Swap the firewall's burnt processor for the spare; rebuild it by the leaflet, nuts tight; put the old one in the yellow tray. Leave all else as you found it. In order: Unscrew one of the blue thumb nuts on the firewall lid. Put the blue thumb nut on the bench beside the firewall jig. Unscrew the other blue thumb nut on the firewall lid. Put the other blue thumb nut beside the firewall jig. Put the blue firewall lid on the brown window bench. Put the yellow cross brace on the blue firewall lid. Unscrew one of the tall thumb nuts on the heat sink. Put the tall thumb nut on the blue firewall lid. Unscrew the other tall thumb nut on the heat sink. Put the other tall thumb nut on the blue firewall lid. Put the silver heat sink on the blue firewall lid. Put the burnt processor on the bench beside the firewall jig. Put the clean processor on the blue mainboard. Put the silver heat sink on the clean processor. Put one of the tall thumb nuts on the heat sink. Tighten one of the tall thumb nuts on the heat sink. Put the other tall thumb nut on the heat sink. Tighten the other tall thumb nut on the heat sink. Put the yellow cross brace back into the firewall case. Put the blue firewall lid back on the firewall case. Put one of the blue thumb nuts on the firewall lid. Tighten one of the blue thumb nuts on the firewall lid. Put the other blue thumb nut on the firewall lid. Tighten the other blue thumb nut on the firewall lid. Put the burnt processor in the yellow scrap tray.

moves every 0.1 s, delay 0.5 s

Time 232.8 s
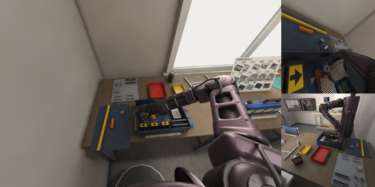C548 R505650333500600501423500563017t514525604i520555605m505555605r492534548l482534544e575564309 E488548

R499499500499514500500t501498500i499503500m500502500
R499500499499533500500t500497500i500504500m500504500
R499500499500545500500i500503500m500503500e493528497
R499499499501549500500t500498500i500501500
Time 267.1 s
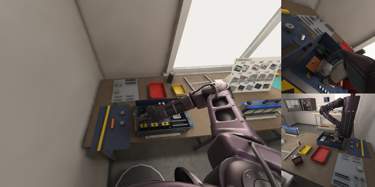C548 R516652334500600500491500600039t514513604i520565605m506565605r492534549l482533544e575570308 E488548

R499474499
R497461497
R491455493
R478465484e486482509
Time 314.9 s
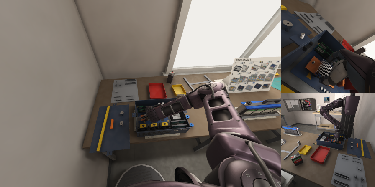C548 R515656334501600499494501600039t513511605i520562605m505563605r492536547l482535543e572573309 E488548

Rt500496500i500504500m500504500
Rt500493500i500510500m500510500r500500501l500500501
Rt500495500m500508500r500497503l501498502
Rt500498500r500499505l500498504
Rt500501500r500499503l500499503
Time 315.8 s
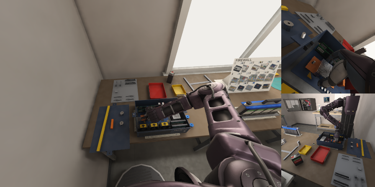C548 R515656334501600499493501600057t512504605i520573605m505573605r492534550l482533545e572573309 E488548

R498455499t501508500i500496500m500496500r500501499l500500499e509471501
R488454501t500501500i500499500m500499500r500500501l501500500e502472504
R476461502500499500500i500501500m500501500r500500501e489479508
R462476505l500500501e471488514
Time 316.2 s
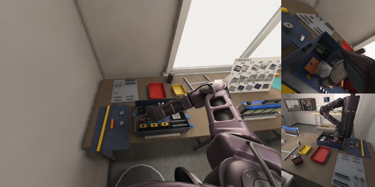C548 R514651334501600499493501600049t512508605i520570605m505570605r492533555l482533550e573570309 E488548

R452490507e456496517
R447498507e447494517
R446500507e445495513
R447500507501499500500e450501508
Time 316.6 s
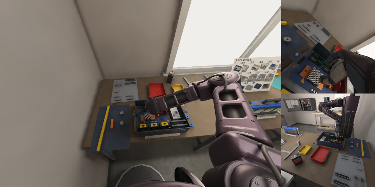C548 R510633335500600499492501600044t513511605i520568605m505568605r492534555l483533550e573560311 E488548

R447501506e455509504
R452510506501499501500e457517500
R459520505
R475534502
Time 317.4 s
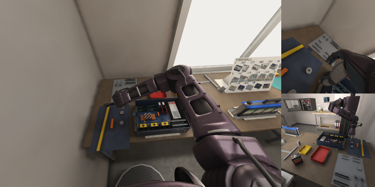C548 R470635341500600499491501600047t513510605i520569605m505569605r492534556l482533550e534563318 E488548

hold
hold
hold
hold
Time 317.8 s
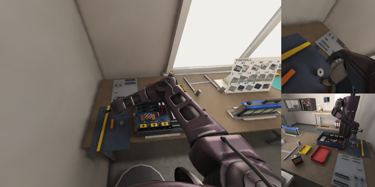C548 R467651341500600499491501600047t513510605i520569605m505569605r492534556l482533550e529573315 E488548

hold
R500499499
hold
hold
hold
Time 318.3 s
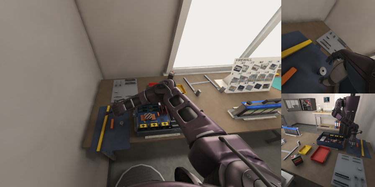C548 R467652341500600500491500600047t513510605i520569605m505569605r492534556l482533550e529575315 E488548

R500501499500501500500t500505500i500495500m500495500
R500504500500502500500
R500507499t500505500i500495500m500495500
R500509499t500504500i500495500m500495500
R500510499t500505500i500495500m500495500
R499509499i500495500m500495500
R499505499t500505500i500495500m500495500
Rt500505500i500495500m500495500
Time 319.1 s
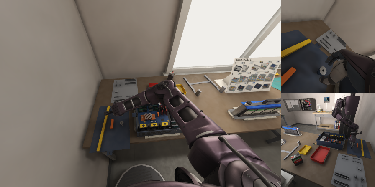C548 R468654341500600499493501600038t513514605i520564605m505564605r492534556l482533550e528576315 E488548

Rt500506500i500494500m500495500
R499499499501499500500t500506500i500494500m500495500
Rt500500499i500499499m500495500
Rt501506498i500497499m500499499
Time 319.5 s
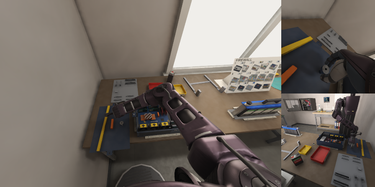C548 R468658341500600499493501600026t513519605i520558605m505558605r492534556l482533550e528578314 E488548

R500500499t501513496i499495498m500497498r500500498l500500498
Rt501519495i499492498m500495497l501500498
R500499499500499500500t501517495r500500497l501500498
Rm499494498l501500498
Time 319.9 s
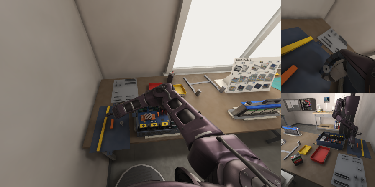C548 R467657341500600500492500600020t512521605i520554606m505553606r492534556l482533550e528578314 E488548

R499498499t502515496i498491497m499493497r500500498
R499497499r500500498l500500498
R499494499
R500493499m500494498r500500498l500500498
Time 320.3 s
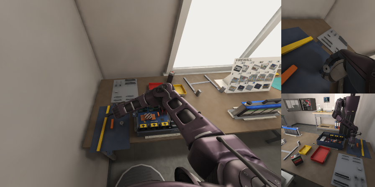C548 R468658341500600500491500600017t512524604i521555606m506554605r492534554l483533548e528578314 E488548

R500492499
R500492499r500500498l500500498
hold
hold
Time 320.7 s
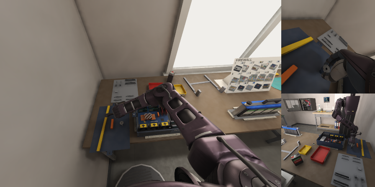C548 R468657341500600500491500600017t512524605i520554605m505553605r492534551l482533546e528578314 E488548

Rr499501499l500501499
hold
hold
R499499499
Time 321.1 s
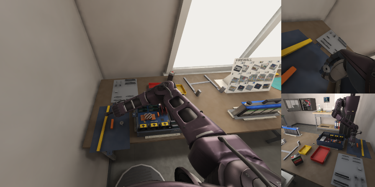C548 R468654341500600500491500600017t512524605i520554605m505553605r492534549l482533544e529576315 E488548

R499493499t503516495r500501499l500501500
R499482499e502486504
R500468499e505477506
R500454499e508470507
R511452498500495499500e522466508
R532462496500486499500e546468506
R550476494499478500500e565472501
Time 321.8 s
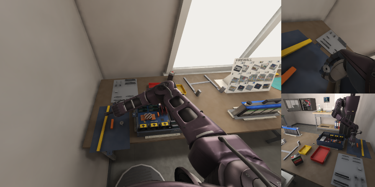C548 R468652341500600500491500600017t513524605i520554605m505553605r491535548l482535543e530574315 E488548

R561489492499473500500e576480492
R564498490500471500500t501515495r500501499e577484484
R564499490500470500500
R563501490499471500500e570494467
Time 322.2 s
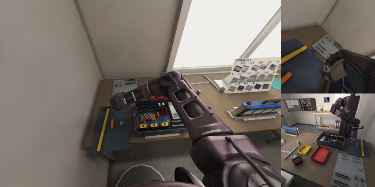C548 R471635341500600500486500599017t513524604i520555605m505553605r491535547l482535543e540561318 E488548

R563500491499471499500
R557509492500474500500e550499465
R543523494500480500500e533515473
R527532497500487500500e515524486
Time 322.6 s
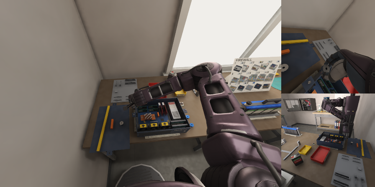C548 R496631338500600501449499586017t513524604i520555605m505553605r491536547l482535543e570553312 E488548

R510532499e503523496
R501523499e499519499
R499511498500500499500
hold
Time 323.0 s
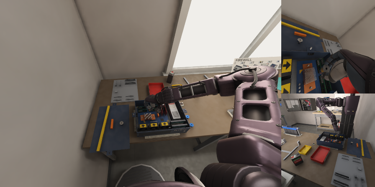C548 R520634335500600500421500561017t513524604i520555605m505553605r492536547l482535543e591555299 E488548

hold
hold
R499500500
R499501500
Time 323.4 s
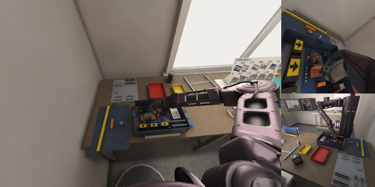C548 R525645334500600500416500554017t513524604i520555605m505553605r492536547l482535543e592562297 E488548

R499503500
R499504500
R499504499
R499504499
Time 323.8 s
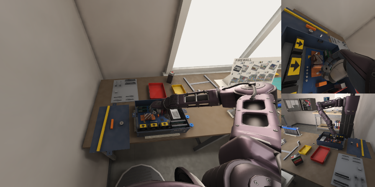C548 R525645334500600500416500554017t513524604i520555605m505553605r492536547l482535543e592562297 E488548

R499505499
R499505499
R499505499
R499504500
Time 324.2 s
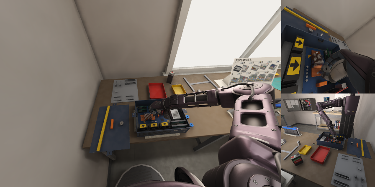C548 R525647335500600500416500554017t513524604i520555605m505553605r492536547l482535543e592563298 E488548

R499504499
R499505499
R500504499
Rt501515496i499490497
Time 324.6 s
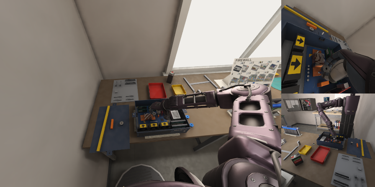C548 R525649335500600500416500554017t513524604i520555605m505553605r492536547l482535543e591565298 E488548

hold
hold
R499500499
R499500499500503500500
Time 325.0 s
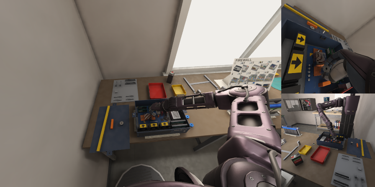C548 R525651335500600500416500554017t513523604i520554605m505553605r492536547l482535543e591566298 E488548

R498501498500517500500e508519488
R499501498500534499500
R500500499500546499500
R501500500501553500500e493529495
R500500500501556500500
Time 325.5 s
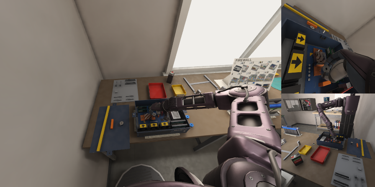C548 R525651335500600500417500556017t512523605i520554605m505553605r492536547l482535543e591566298 E488548

R500500500501557500500e474525511
R497501498500548500500t504516496i498492498m500493497e468504525
R498501499500532500500e467474536
R499500500500520499500e468462536
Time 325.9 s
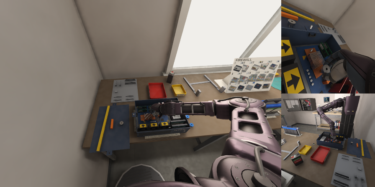C548 R525651334501600499462501593017t511524604i521554605m505553605r492536547l482535543e592578293 E488548

R500500500500517499500t506515496e469463530
R501500500500516499500e470471523
R501500500500516499500e473478517
R500500500499516499500e474484513
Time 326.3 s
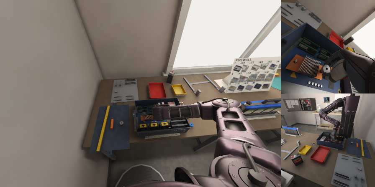C548 R525651334499600500527501596017t510524604i520554605m505554605r492536547l482535543e580579302 E488548

R500500500499525500500e466482514
R500500500500540500500e455481515
R500500500500552499500e454485512
R500500500499556499500t502516495m500495498e463493507
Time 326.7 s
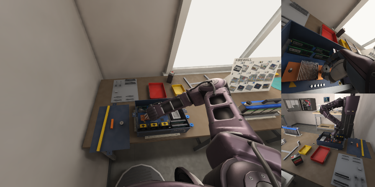C548 R526651334500600500549500587017t513523605i520554605m505553604r492536547l482535543e569567312 E488548

R500500500499544500500e478498503
R500500500500523500500
R500500500
hold
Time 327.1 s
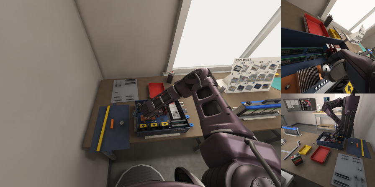C548 R526651334500600500586500551017t513523605i520554605m505552604r492536547l482535543e553560318 E488548

hold
Rt502509498i499496499m500498499
R499500501500496500500t500499500i500499500m500499500e496498501
R499501501500477500500t500498500i500502500m500502500e497489501
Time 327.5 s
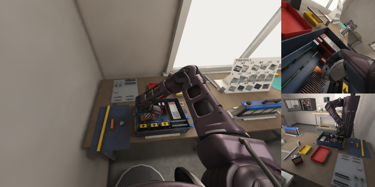C548 R526651334500600500599500513017t512523605i520553605m505552604r492536547l482535543e547560318 E488548

R499500500500457500500t500496500i500504500m500504500
R499500499499446500500t500496500i500506500m500506500r500500501l500500501
R499500498499444500500t501498500m500505500r500497503l500499503
R499499498500444500500t501500500r500498505
R499499499500445500500r500499503l501498504
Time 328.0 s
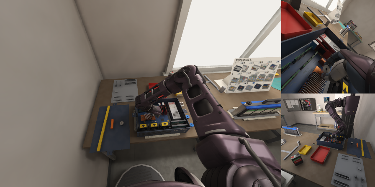C548 R526651334500600500598500518020t512521605i520554606m505553605r492536547l482535543e546558319 E488548

R499500499500445501500t500501500r500500502l500500503e585532469
R499500499500444501500r500501503e587535460
R505498502502445501500l500500501e563520462
R500498501501444501500r500500502e540505472
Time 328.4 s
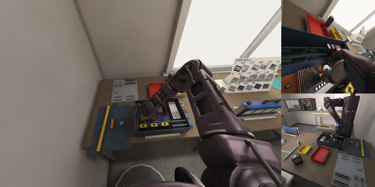C548 R526651334500600499558501582029t512517605i520560606m505559605r492534549l481534545e554554317 E488548

R499499500500443500500r500500502l501500501e522496484
R499500501501447501500l501500501
R499498502501467502500r500500501
R500498502500488501500l500499501
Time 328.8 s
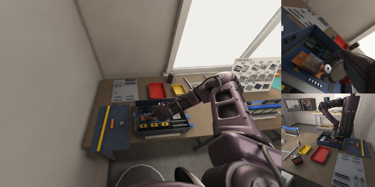C548 R525652334500600499481502598029t513518605i520560606m505560605r492534553l481534548e582563305 E488548

hold
hold
R499499500t500506500i500494500m500496501
R499499500500501500500
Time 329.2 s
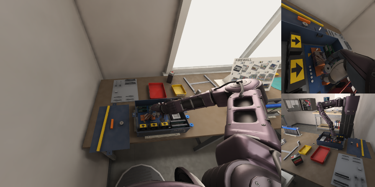C548 R525652334501600500418500557029t513518605i520560606m505560605r492534555l482533549e586559303 E488548

Rt500506500i500494500m500495500
R499499499500501500500t500501500i500499500m500494500
Rm500494499
R499500499500504500500t500506499i499495499m500498499
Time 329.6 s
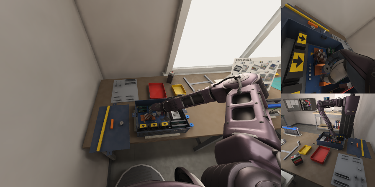C548 R525651334500600500416500554029t513519605i520560606m505560605r492534555l482533550e585558303 E488548

R498501499500523500500t501512497i499493498m500497498r500500498l500500498
R499500498500543500500t502515496i499493498m500496498l501500498
R501499499500554500500r500500498l501500498e506534488
R500499500501556500500t505515496i499493498m499494498r500500498l501501498
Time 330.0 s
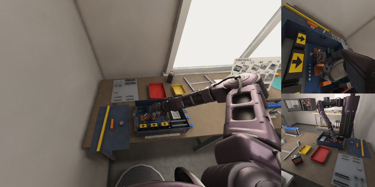C548 R525651334500600500416500555020t512522605i520556606m506555606r492534555l482533550e586558303 E488548

R499499500501557499500t504515495i499490497m499493497r500500498e479524510
R499499500501554500500t503517495r500500498l500500498
R497500499500544500500r500500498l500500498e468506520
R497500499500533500500t504517495r500500498e459478531
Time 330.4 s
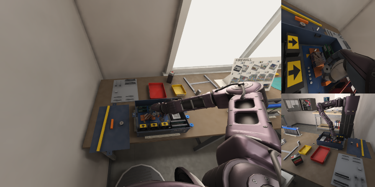C548 R525651334500600499445501583018t511524605i520555606m506555605r492534554l482533549e589569298 E488548

R498499500500527499500r500500498l500500498e455464533
R499499500500526499500e457467526
R500499500500533499500t506516495r500501498l500501498e453472521
R500499501500545499500e450478517
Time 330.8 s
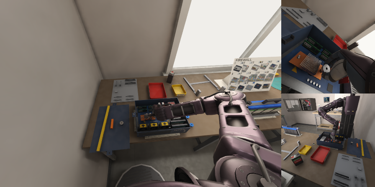C548 R525651334499600500520501598017t511524605i521554606m505554605r492534551l482533546e580577304 E488548

R500499501500554499500e455487511
R499499501500556499500e465494506
R499499501500542499500r499501499l500501500e478497503
R499499501500520500500
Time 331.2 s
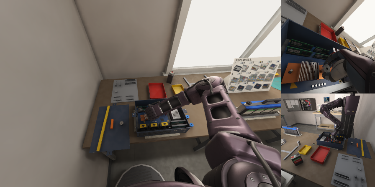C548 R525652334499600500557501582017t511525605i521554606m505554605r492534549l482533544e562564315 E488548

R500499501500506500500
hold
Rt505516495m500495498
Rt502508498i499496499m500498499
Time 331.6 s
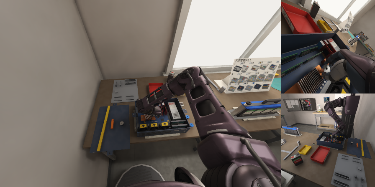C548 R526652334500600500597500523017t512524605i521554605m505554605r492535548l482534543e547561318 E488548

Rt500499500i500501500m500501500
R500499501500486500500t500498500i500503500m500502500e496489501
R500499501500464500500t500496500i500504500m500504500
R499499499500449500500t501496500i500505500m500506500r500500501l500499502
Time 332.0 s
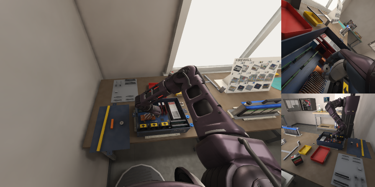C548 R525652334500600499599500513017t512524605i521554605m505554605r491536547l482535543e547561318 E488548

R499500498500444500500t502497500i499503500m500504501r501497503e532499496
R500500498500444501500t501499500r500498505l501498504e551512490
R500499499500444501500t501501500r500499503l500500503e560514484
R499499499500444501500r500500502l500500503e563514477
R499499499501444501500r500500502l500500502e562513471
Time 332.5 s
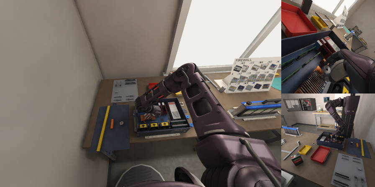C548 R526652335500600500590500544025t511520605i521558606m505557605r491536547l482535543e548556318 E488548

R499499499501444501500e555513468
R500499500501444500500r500500502e545507470
R501500500500444500500r500500502l500500501e529500479
R500500500500444501500e509486495
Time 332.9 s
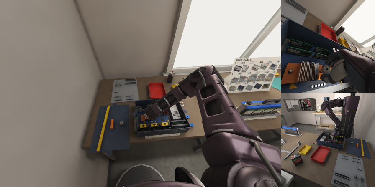C548 R525652334500600499529501596029t512518605i520560606m505560606r491534552l482534547e569561312 E488548

R499499502501458502500
R499498503501481501500l501499501
R500499501500496500500
hold
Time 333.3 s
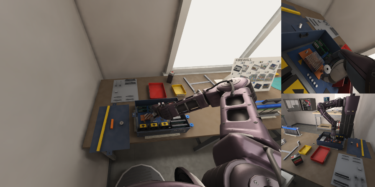C548 R525652334501600499450501587028t513519605i520560606m505560606r492533554l482533549e587563302 E488548

Rt500502500i500498500m500498500
Rt500506500i500494500m500494500
R499499499
R499499499t500505500i500494500m500494500
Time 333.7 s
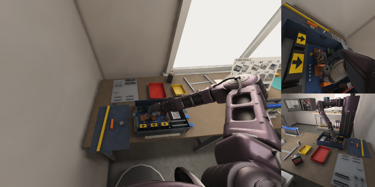C548 R525652334500600500416500554028t513519605i520560606m505560606r492533555l482533550e586558303 E488548

Rt500500499i500499499m500494499
R499499499500501500500t501506498i499496498m500497498l500500499
Rt501513496i499494498m500496497r500501498l500500498
R499500498500514500500t501516496i499493498m500495497r500500497
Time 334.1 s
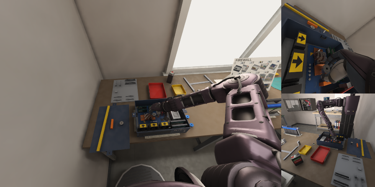C548 R525651334500600500416500554021t513522605i520556606m505556606r492533555l482533550e586558303 E488548

R499500499500536500500l501500498
R500499499500551500500t503515496m500494498r500500498l501500498
R500499499500556500500t505517495i499493498r500500498e496530496
R499499500500557500500t504516495m500493497r500500498l500500498
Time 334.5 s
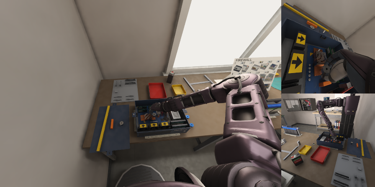C548 R525651334500600500416500555019t512523604i520555605m505554605r492534555l482533549e586559303 E488548

R499499500501557500500i498491498r500500498l500500498
R498499499501548500500r500500498e472516515
R497500499500536500500r500500498l500501498e463489527
R498500500500529499500e456467534
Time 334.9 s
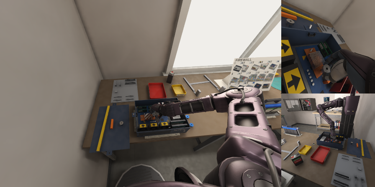C548 R525652334500600499465501594017t512524604i520555605m505554605r492534552l483533547e589571299 E488548

R499499500500526499500e454464530
R500499500500529499500t505515496r500501499l500501499e455470523
R500499500500540499500e452477518
R500499501500551499500e453484513
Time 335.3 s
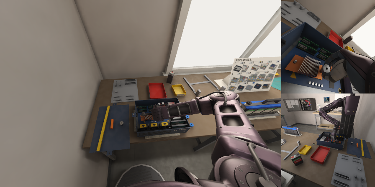C548 R525652334499600500532501595017t511524604i520555605m505554605r492533549l482533545e577575306 E488548

R500499501500556499500e461490508
R499499500500550499500i499492498m499494498r500501499e472495504
R499499500500529499500
R499499500500511500500t505517495
